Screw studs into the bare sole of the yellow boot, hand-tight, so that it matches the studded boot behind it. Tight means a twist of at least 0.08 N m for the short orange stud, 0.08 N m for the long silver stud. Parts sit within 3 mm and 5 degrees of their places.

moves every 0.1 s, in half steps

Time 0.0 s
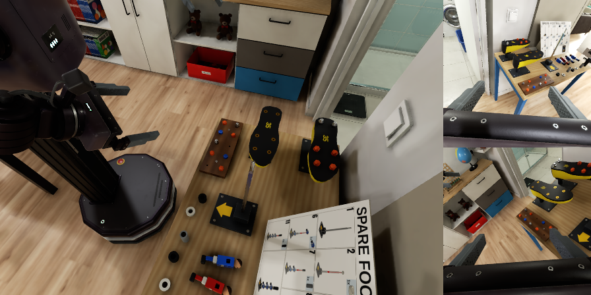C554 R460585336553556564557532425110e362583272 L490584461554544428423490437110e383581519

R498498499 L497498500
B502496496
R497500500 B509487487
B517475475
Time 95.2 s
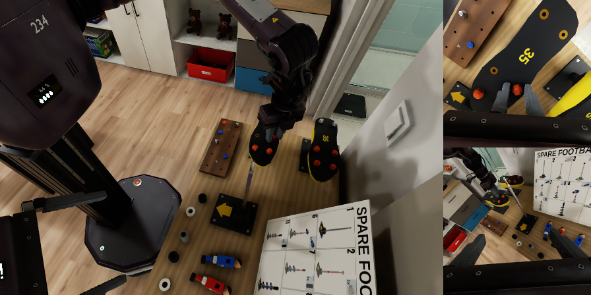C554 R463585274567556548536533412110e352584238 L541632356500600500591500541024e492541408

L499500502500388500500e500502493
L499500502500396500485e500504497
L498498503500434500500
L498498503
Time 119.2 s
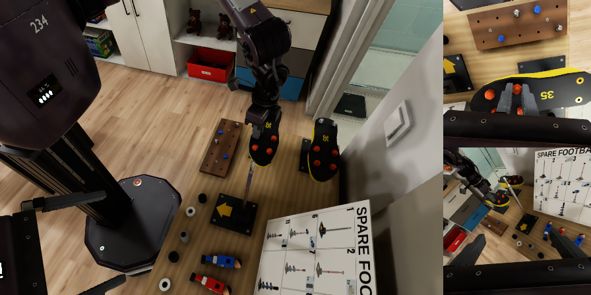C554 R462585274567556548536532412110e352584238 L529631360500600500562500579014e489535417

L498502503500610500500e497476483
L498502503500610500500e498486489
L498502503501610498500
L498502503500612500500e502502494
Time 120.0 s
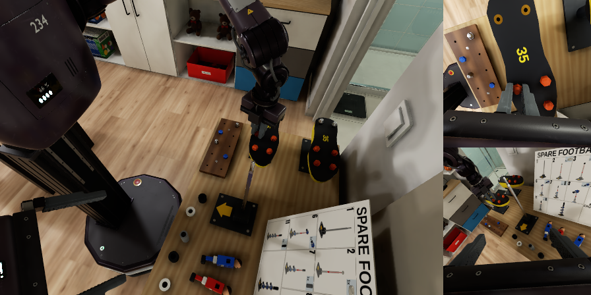C554 R462585274567556548536533412110e352584238 L529632360500600500570500429014e489531415

L499502502500610500500e501504498
L499502502500610500500e502506501
L499502502500610500500e501502498
L499502502500610500500e501502498
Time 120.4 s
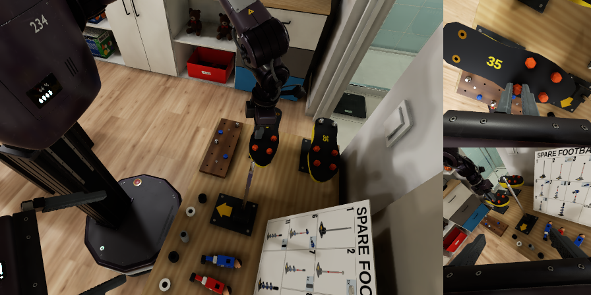C554 R463585274567556548536532412110e352583238 L529632360500600500493500400014e489531415

L499500502500610500500
L499500502500610500500e500502500
L499500502500610500500
L499500502500610500500e500502500
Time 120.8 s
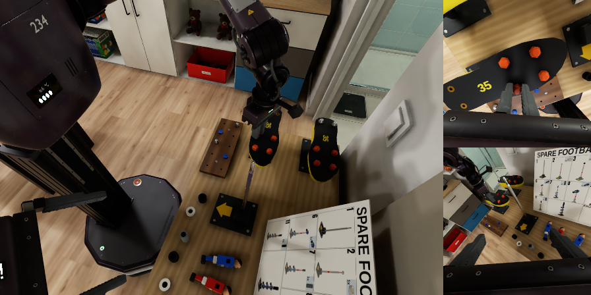C554 R463585274567556548536533412110e352584238 L529632360500600500421500439014e489531415

L499498502498610499500e502506501
L498498503500610500500e500500500
L498498503500610500500e501502498
L498496503500610500500
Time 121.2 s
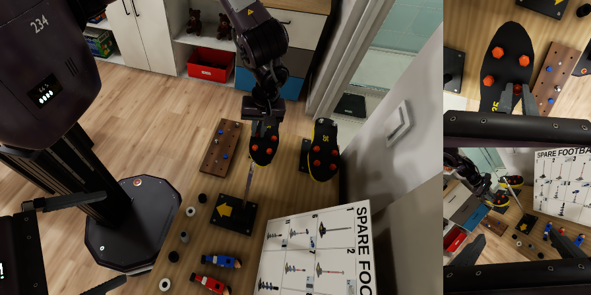C554 R463585274567556548536533412110e352583238 L529632360500600500402500520014e489531415

L498496503500610500500
L498494503500610500500
L498494503500602500500
L498492503500562500500
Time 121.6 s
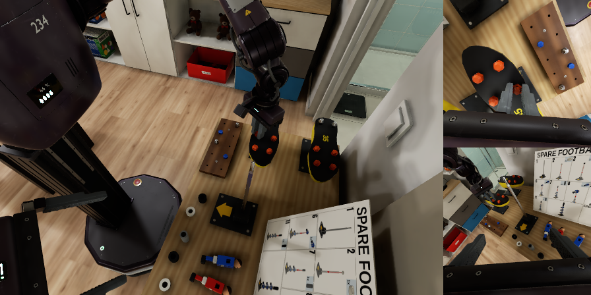C554 R463585274567556548536533412110e352584238 L529632360500600500448500585014e487526413

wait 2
L498492503500500500500
hold
L498492503500500500510
hold
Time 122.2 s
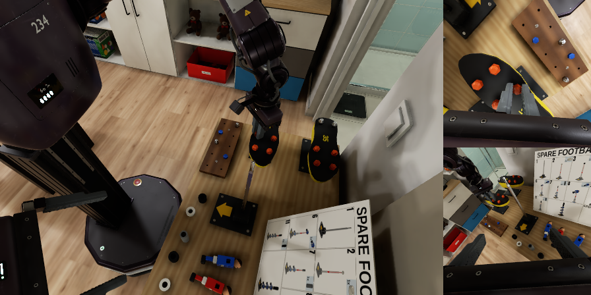C554 R463585274567556548536533412110e351584238 L529632360500600500456500590014e487526412

hold
hold
hold
hold
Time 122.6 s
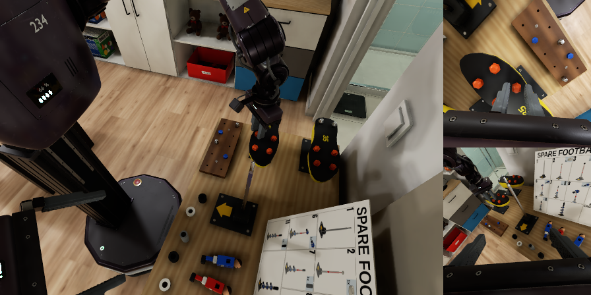C554 R462585274567556548536532412110e352584238 L529630360500600500456500590024e487525413

L499504502500492500500
L499506502500452500500
L499508502498408499500
L498506503498390499500
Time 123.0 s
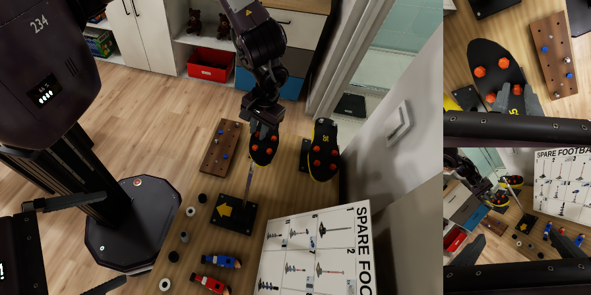C554 R463585274567556548536533412110e352583238 L529632360501600500420501560024e488529414

L498500503500388500500
L499498502500388500500
L499500502500386500500
L498500503499386502500
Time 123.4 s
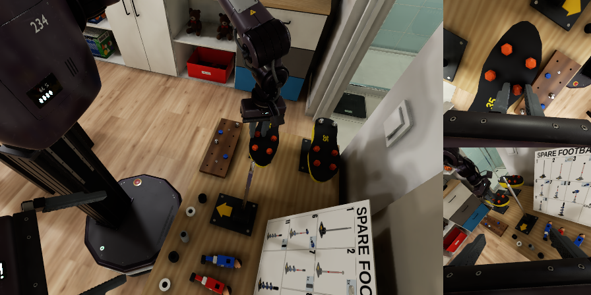C554 R463585274567556548536533412110e352584238 L529632360500600500403500477024e489535417

L498498503498388499500
L499498502500388500500
L499500502500386500500e502510497
L498500503500388500500e501500496
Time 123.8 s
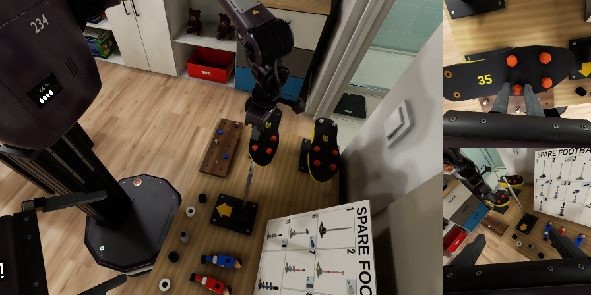C554 R463585274567556548536533412110e352584238 L529632360500600500455500411024e490540418

L497498500500388500500e500494493
L497498500500386500500
L499498502500388500500e501500496
L499500504498388499500e500500500
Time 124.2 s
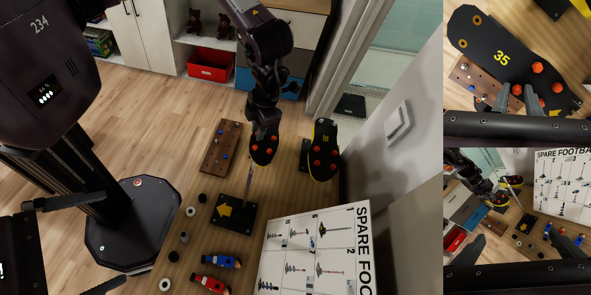C554 R463585274567556548536533412110e352584238 L529632360500600500539500408024e490539418

L499498502498388499500e501498496
L496500502500386500500
L496498502500388500500e502502494
L498500503499386502500e500494497
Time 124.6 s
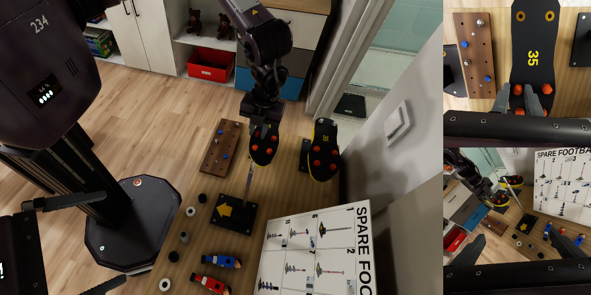C554 R463585274567556548536533412110e352584238 L529632360500600500596500471024e490540419

L499498502500386500500e500494493
L498498503500388500500e502504494
L499498502500388500500e500502500
L498500503500386500500e501504498
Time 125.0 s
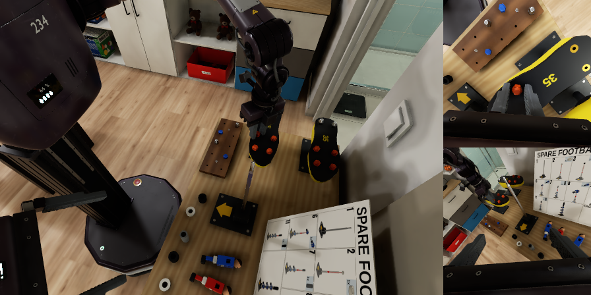C554 R463585274567556548536533412110e352584238 L529632360500600500584500555024e490539418

L499498502500396500485e501498496
L499500502498436499500
L499498502498478499500
hold
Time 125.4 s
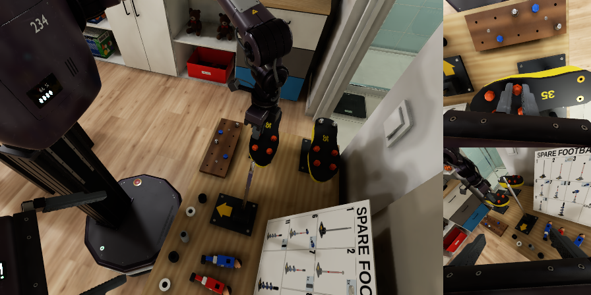C554 R463585274567556548536533412110e352584238 L529632360501600500555500583015e490539419

hold
hold
L498498503500508500494
L498498503500548500500e500488490
L498498503500590500500
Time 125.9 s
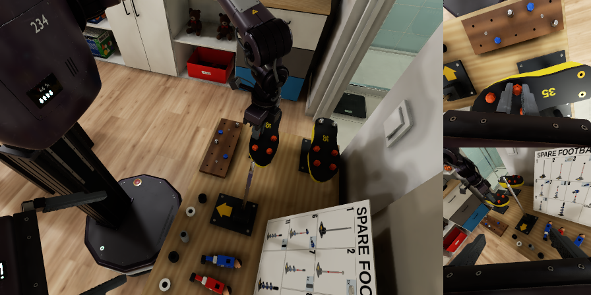C554 R463585274567556548536533412110e352584238 L529632360501600500568500573014e490538418

L498498503500608500500e498476482
L498498503500612500500
L499498502500612500500
L498498503501612498500
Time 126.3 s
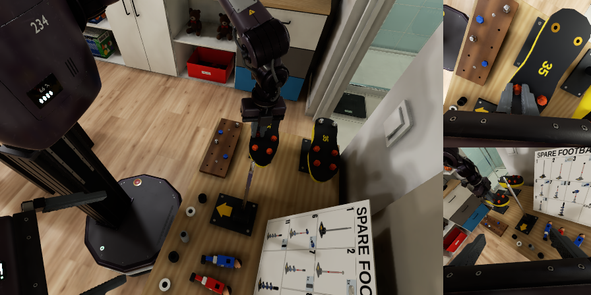C554 R463585274567556548536533412110e352584238 L529632360500600499600500497014e489533416

L498498503501610498500e499490492
L498498503500612500500e502502494
L498498503500612500500e502506497
L498498503501612498500e502502494
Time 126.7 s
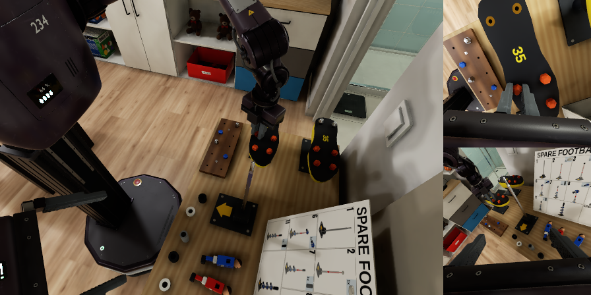C554 R463585274567556548536533412110e352584238 L529632360500600500563500422014e489532416

L499498502501612498500e501502496
L499498502500610500500
L499498502500612500500e502502494
L499498502500612500500
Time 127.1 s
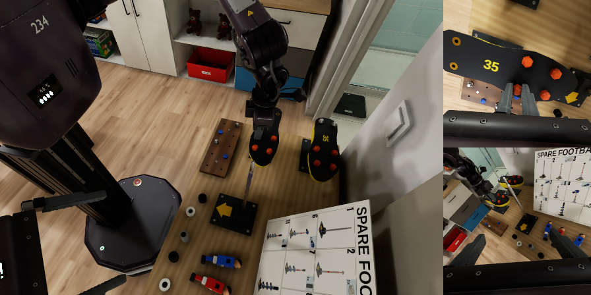C554 R463585274567556548536532412110e352584238 L529632360500600500482500402014e489531415

L499498502500612500500e501502498
L499498502498612499500e502510504
L499498502498612499500
L499498502500610500500e500498497
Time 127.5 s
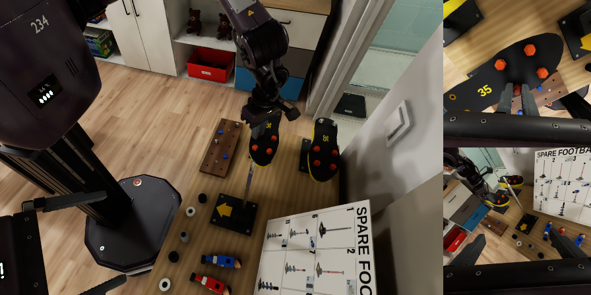C554 R463585274567556548536533412110e352584238 L529632360500600500413500450014e489531415

L499498502500610500500e502506501
L499498502500612500500e501502498
L499498502500612500500e501502498
L499498502500612500500
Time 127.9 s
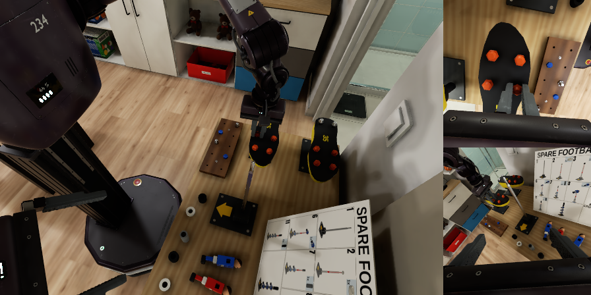C554 R463585274567556548536532412110e352583238 L529632360500600500406500533014e489532415

L499498502500612500500
L499498502500604500510
L498498503500564500500
hold
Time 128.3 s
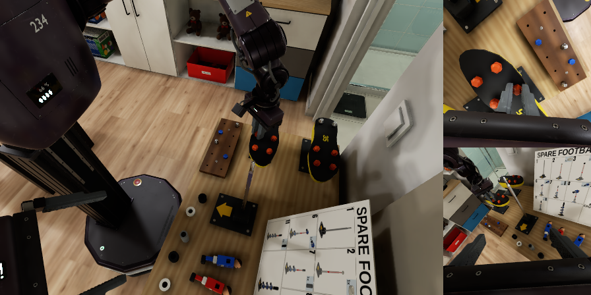C554 R463585274567556548536533412110e351583238 L529632360500600500450500586020e488528413

hold
L499498502500500500500
hold
hold
L498500503
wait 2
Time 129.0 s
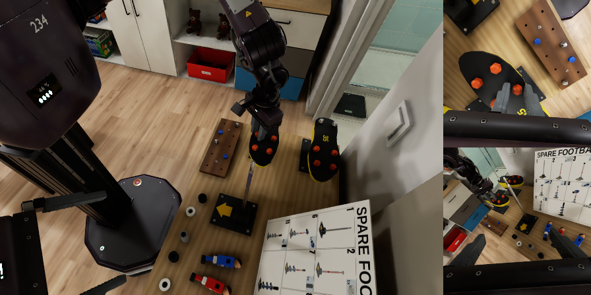C554 R463585274567556548536533412110e352583238 L529632360500600500451500587024e488528413

hold
L499498502498452499500
L499498502498404499500
L498498503500388500500
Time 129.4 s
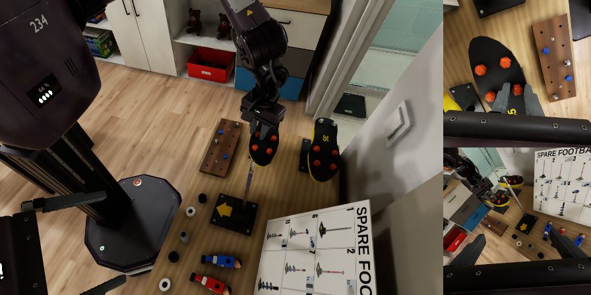C554 R463585274567556548536533412110e352583238 L529632360500600500417500555024e488530415

L498498503500386500500
L498500503500386500500
L498500503500388500500
L499500502500388500500
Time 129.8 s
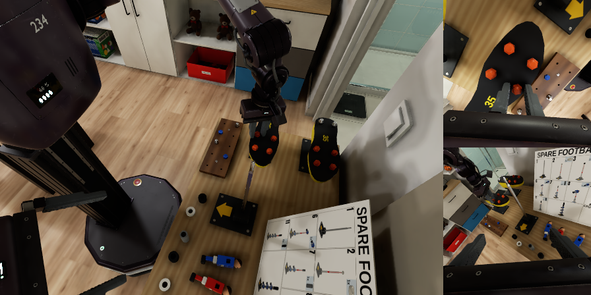C554 R463585274567556548536533412110e352583238 L529632360500600500404500471024e490536417

L499498502500388500500
L498498503500388500500e500508503
L498500503498386499500e500502500
L497498500498386499500e501498496
